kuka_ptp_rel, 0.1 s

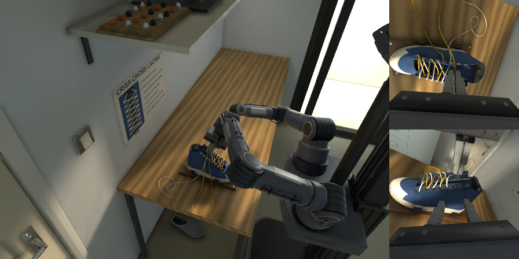R joints 65 96 95 103 -73 53 -80, 529 -124 146, 35 84 -41, 83 -7 56, 42. L joints 3 61 58 89 -84 74 162, 535 -30 178, 36 -3 -93, 93 -7 36, 3. Torso joints 535. Base. Camera 363 818 1047, 21 -73 -65, -96 -28 0

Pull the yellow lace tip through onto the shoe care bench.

R: GRIP(35.7)
L: PTP_REL {A1 0.01, A2 0.18, A3 -0.17, A4 -0.06, A5 -0.16, A6 -0.18, A7 0.01}
L: GRIP(3.2)
